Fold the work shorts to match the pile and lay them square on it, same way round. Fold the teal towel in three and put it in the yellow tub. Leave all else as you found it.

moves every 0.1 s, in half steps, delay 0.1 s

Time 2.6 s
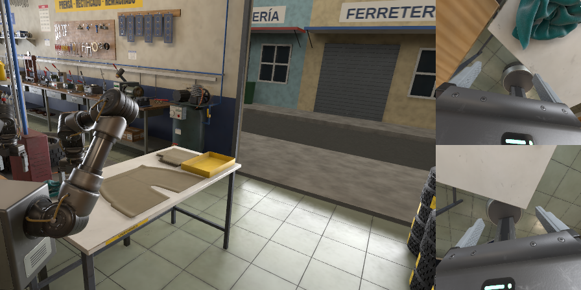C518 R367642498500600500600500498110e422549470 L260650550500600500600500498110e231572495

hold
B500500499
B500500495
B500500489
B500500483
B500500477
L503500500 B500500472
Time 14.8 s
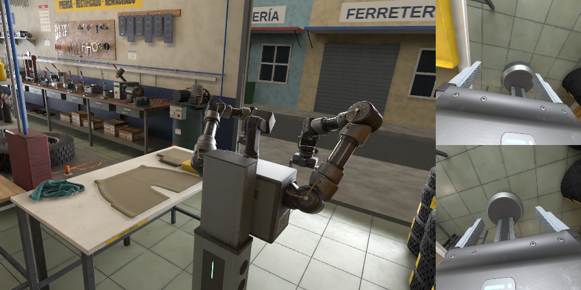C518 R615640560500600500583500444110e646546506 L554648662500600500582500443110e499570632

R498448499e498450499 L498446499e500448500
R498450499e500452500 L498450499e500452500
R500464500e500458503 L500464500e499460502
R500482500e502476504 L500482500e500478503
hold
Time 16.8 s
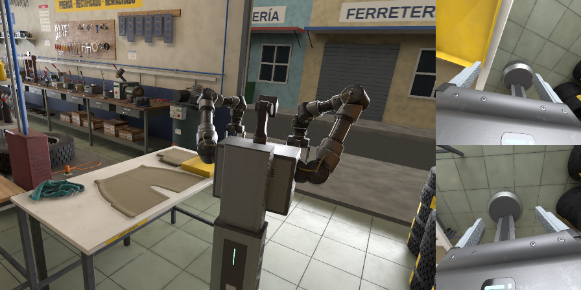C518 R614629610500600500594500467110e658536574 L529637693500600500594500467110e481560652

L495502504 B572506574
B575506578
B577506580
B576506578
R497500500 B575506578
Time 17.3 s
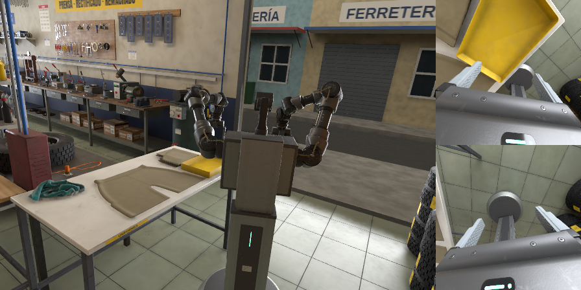C518 R598629662500600500600500495110e651536639 L494638718500600500600500494110e459560665

B574506577
B574506575
B570506571
B565505566
B560504560
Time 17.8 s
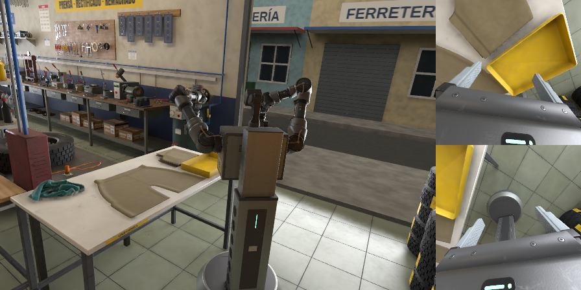C518 R569630707500600500598500522110e627536698 L454638732500600500598500522110e435560672

B556504556
B550503551
L501500498 B542503543
L503500500 B536502536
B528502528
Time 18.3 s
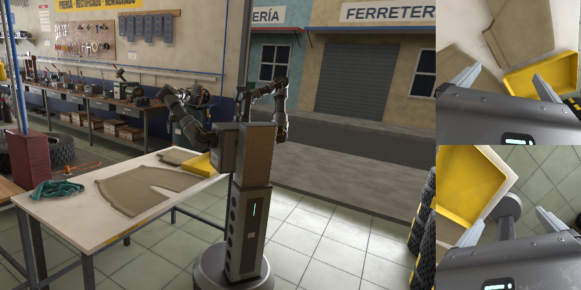C518 R543630733500600500592500540110e603536732 L424638735500600500592500540110e419560672

R504498495 L504496498 B521502518
R505498496 B513501511
hold
R506498499
L504496498
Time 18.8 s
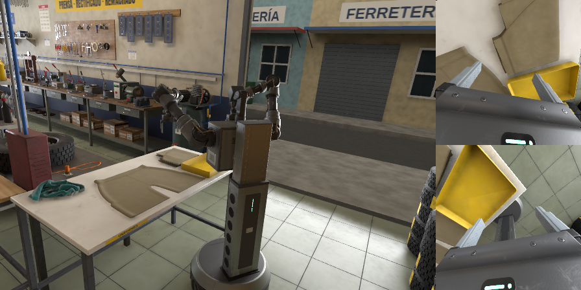C518 R535630739500600500590500544110e597536740 L417638737500600500590500544110e416560674

hold
hold
hold
hold
R501500498
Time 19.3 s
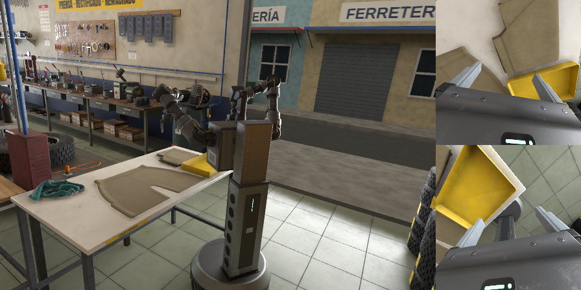C518 R535629739500600500589500545110e597536740 L417638736500600500590500545110e416560674

hold
hold
hold
B500500501
B500500507
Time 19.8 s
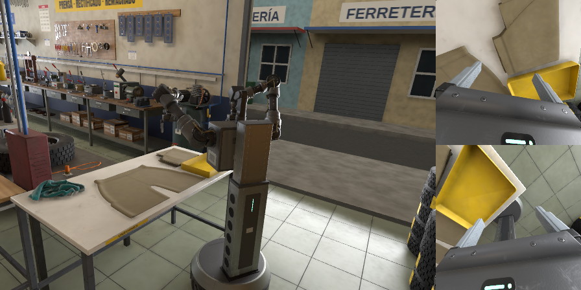C518 R535630739500600500589500545110e597536740 L417638736500600500590500545110e416560673

B500500517
B500500530
L497500498 B500500542
L495500496 B500500553
R497500498 B500500562
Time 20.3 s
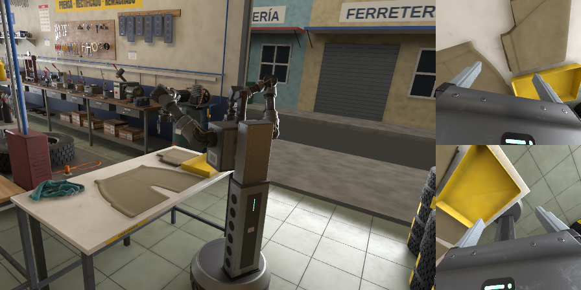C518 R526630738500600500585500553110e586536745 L409638723500600500585500553110e413560658

L500500497 B500500570
L500500497 B499500575
B499500581
R498498499 B499500583
B500500583
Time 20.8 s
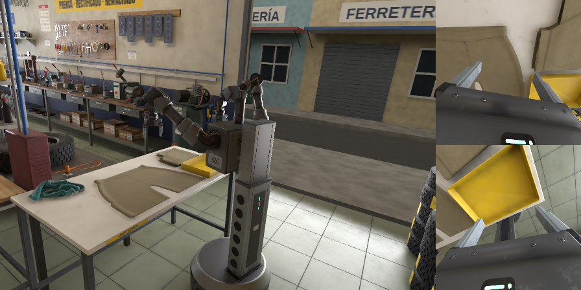C518 R502630729500600500568500573110e556536753 L392638685500600500568500573110e413560622

B499500582
B499500579
B499500573
B500500568
R502500501 B499500558
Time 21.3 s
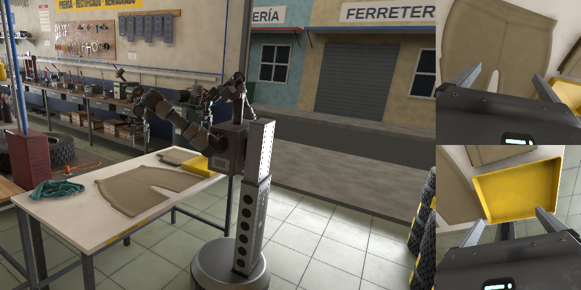C518 R479629714500600500545500589110e526536751 L386638641500600500545500589110e424560587

B499500549
B499500537
R503500502 L502498504 B500500526
B500500513
R502500504 L500500507
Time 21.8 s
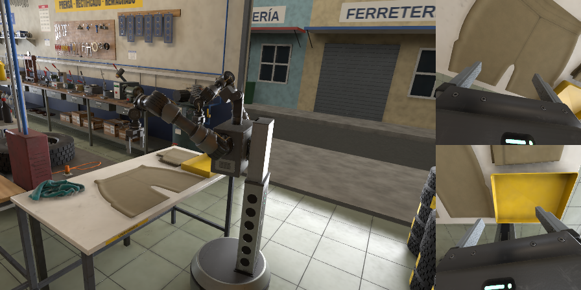C518 R470629704500600500532500595110e513536749 L388638618500600500532500595110e431560573

hold
hold
hold
hold
hold
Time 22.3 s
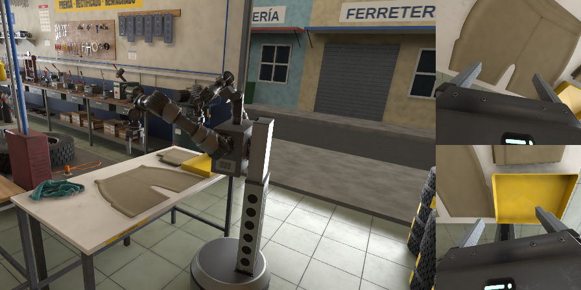C518 R470629704500600500532500595110e513536749 L388638619500600500532500595110e431560574

hold
hold
B500500503
B500500510
B500500520
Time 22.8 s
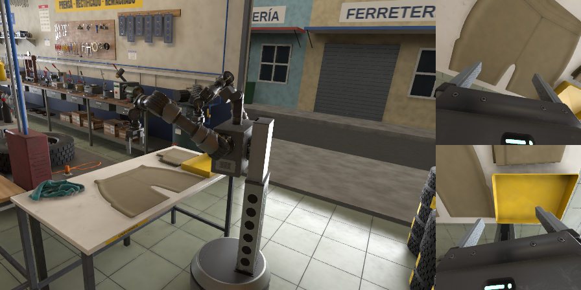C518 R470629704500600500531500595110e512536748 L389638618500600500531500595110e432560573

L500500497 B500500531
B500500541
R500500497 L501500496 B500500549
R500500497 B500500557
B500500565
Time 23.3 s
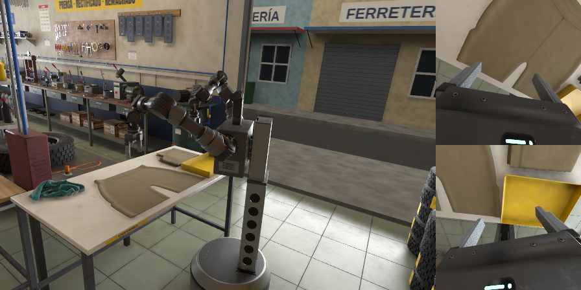C518 R461630692500600500516500599110e497536742 L394638594500600500517500599110e444560556

L501500498 B500500571
B500500577
B499500581
R501498498 L501498498 B499500584
R501498498 B499500585
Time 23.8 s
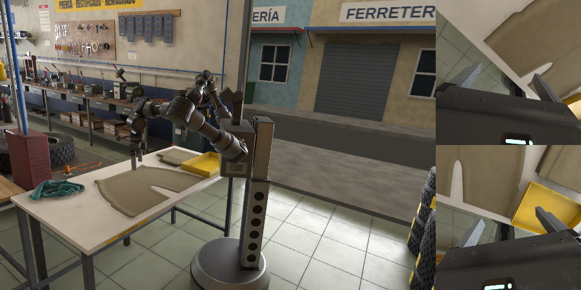C518 R451630667500600500489500599110e471536725 L413638555500600500489500599110e471560532

B500500585
B500500585
L500500500 B500500583
B499500579
B499500575
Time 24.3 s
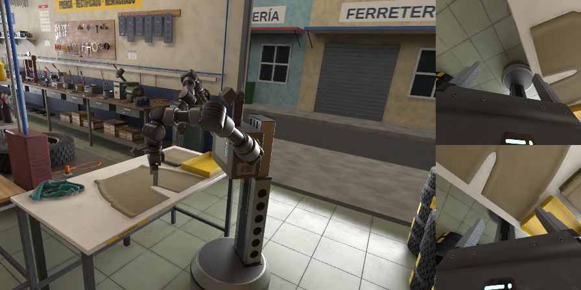C518 R448629638500600500460500592110e450536700 L445638520500600500460500592110e507560515

B500500568
B500500561
L498500503 B500500553
B499500545
R500500503 B500500536
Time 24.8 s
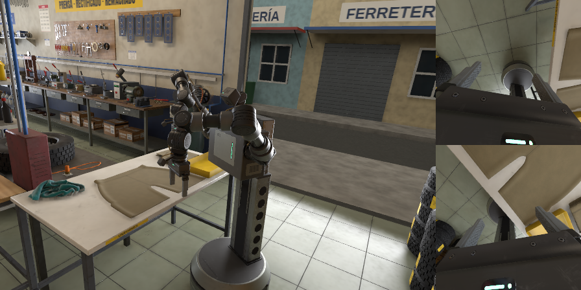C518 R451629618500600500442500581110e440536679 L473638502500600500442500581110e535560510

L499500502 B500500526
B500500516
R498500503 L494500501
R498500503
hold
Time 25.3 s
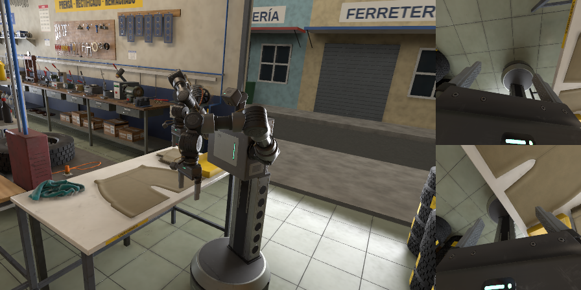C518 R452629613500600500437500578110e438536674 L480638498500600500438500578110e541560510

hold
hold
R487500500500512503500 L492500504500512503500
R473500502499528504497 L483500510499528504497
R456502505500546507500e483512502 L472500517500546507500
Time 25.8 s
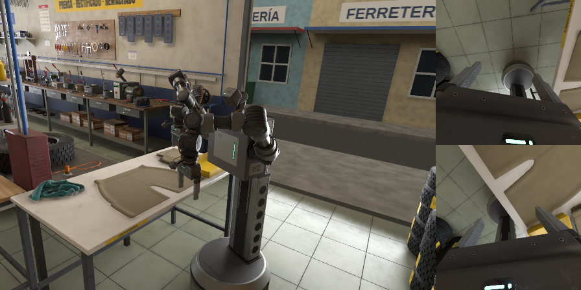C518 R450629613499600500443499582110e438536674 L479638499499600500444499583109e541560510

R445502506500556507500e473518500 L466502519500556507495
R438504506501562508500e475518496 L462504521501562508500
R436506505500564510496e486510495 L460506523500564510500
R439508504502564511500 L462506524500564510500
R441506506500564510500 L463504522500564510496e486512499
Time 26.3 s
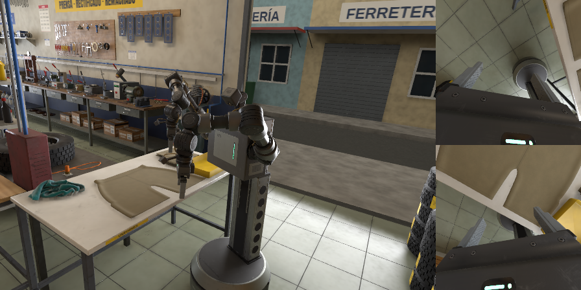C518 R436631614492600502489497599103e434540673 L470639504492600502489497599104e538560512

R440506507500564510500e480518490 L463506522500564510500
R437508508500564510495e470526490 L460508523500562510500
R438510506499562512500 L459508524500562510500
R438510506499562512500 L462508524499564512496
R440510507495562514500 L463508522496564512500
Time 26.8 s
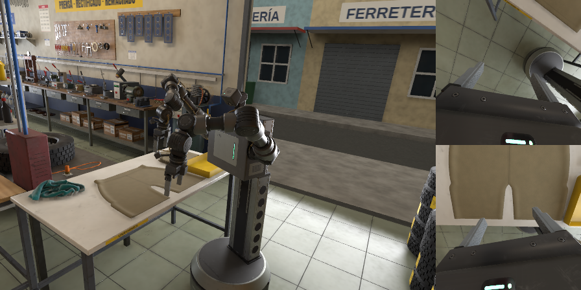C518 R422633616487599507541499591098e428544671 L461640509487599508541498591096e533562512

R441512506494562515496 L464508521492562514500
R441514506492562514500 L462512521492560514500
R438516506492562514500 L460514523494562515496
R436518505491562516500 L460516523494562515500
R438520506492562517496 L463516522491562516500e484516498
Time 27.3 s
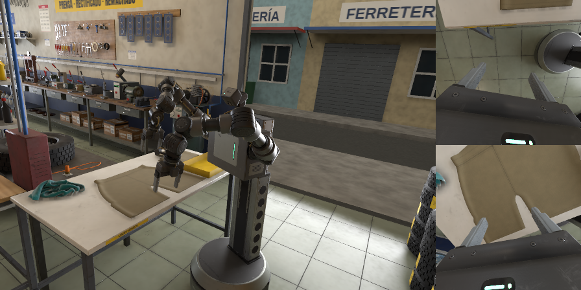C518 R407636617480598510580510559094e424549669 L452643514480597511580510560092e529563514

R439522504492562517500 L463516522491562516500
R440522507494562515500e487518480 L463518522491562516495
R440522507492562514500 L462520524494562515500
R440522507491560516496 L462520524491562516500e478524499
R439524504488560516500 L463518522488560516500
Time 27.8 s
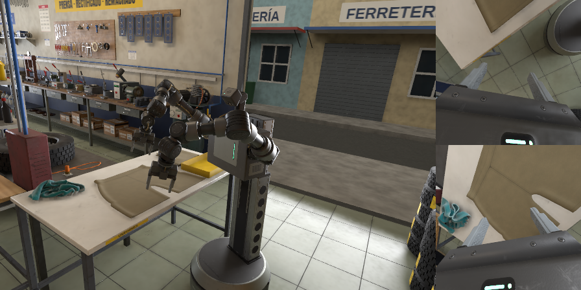C518 R393641618475596515597523512086e420554665 L443648520475596515596524512087e524567514

R438526506486560519500 L463520522487560518496
R438526506484560518500 L462522521484560518500
R440528507484558521495 L460524523484560518500e476524502
R439530504484558518500 L460524523483560520500
R439532504486558519500 L462526521486558519496
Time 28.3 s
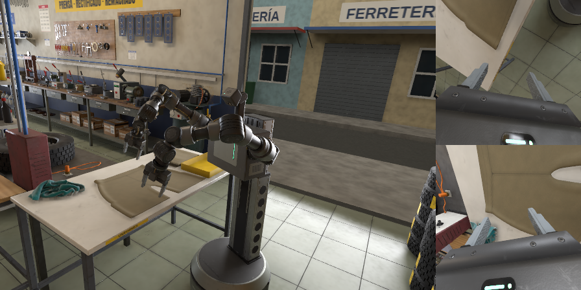C518 R378648619469594517586535462081e415562662 L434653525469594517586535462083e518572515

R439532504484560518500 L463528522486560519500
R440532507484560521496 L463528522484560518500e475526506
R438534509483558520500 L462528524483560520500e474530505
R440534507483558520500 L462528524483558520496
R438536506481560518500 L462530524481558518500e468530513
